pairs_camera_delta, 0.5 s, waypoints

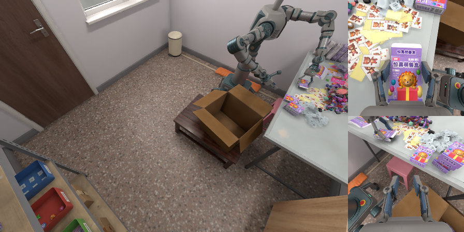R 848 -253 1213, 82 36 44, -7 83 -56, 37. L 1178 -289 1308, -30 90 32, -89 -39 25, 71. Base. Camera 1682, -1 -56 -83

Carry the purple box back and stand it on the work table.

R: position x=+0 y=+0 z=+0 | L: position x=+0 y=+4 z=+4 grip=-5 | base forward=+0 left=+0 turn_left=+0.0
